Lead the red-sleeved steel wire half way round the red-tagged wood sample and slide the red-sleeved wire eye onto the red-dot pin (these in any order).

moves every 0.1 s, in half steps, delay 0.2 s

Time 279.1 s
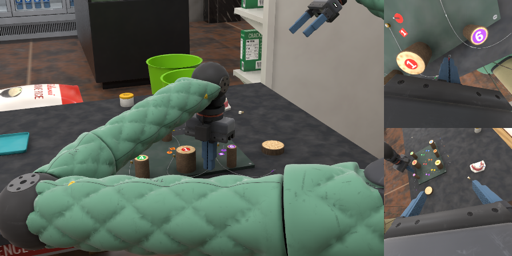C522 R578568597427566483487511598110e715597560 L509631504499600497588500453001e439596403

L502496528502464502500e508478530
L498494528502464502500
L496496528500464500500
L494496528500464498500
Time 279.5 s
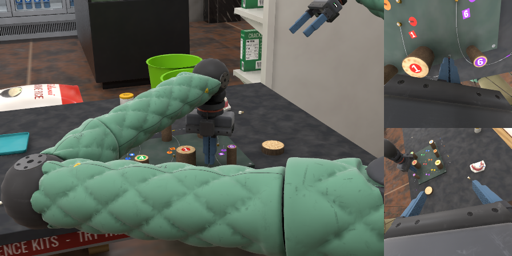C522 R578568597427566483487511598110e715597560 L509631511499600497598501479001e440590408

L492496527502464500500
L487496525502464500500
L485496523500464500500
L483496521500466500500
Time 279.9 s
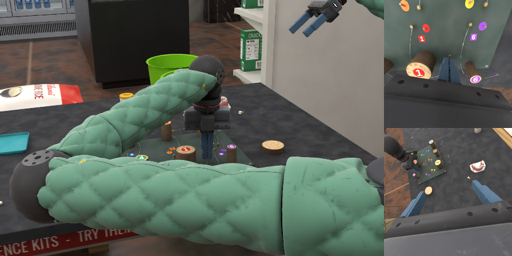C522 R578568597427566483487511598110e714597560 L507631518500600497600500507001e442591412

L481496521500464500500
L477496517502464500500
L475498516502464500500
L471500514500464500500
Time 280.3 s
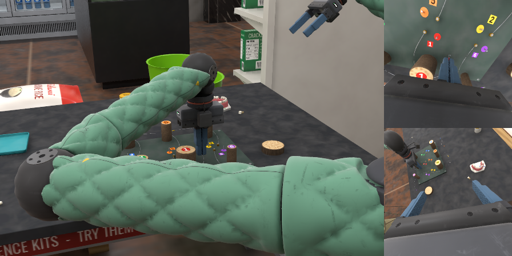C522 R578568597427566483487511598110e714597560 L504630523501600496594500534001e443591415

L473500512500464500500
L475500510500466502500
L478500505500472502500
L486500503500484500500
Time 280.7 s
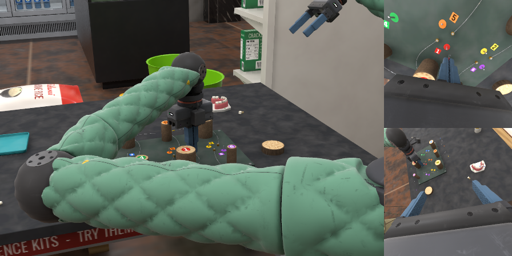C522 R578568597427566483487511598110e714597560 L498631526502600497581500558001e443592415

hold
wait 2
L500498498
L500502498
L500504498
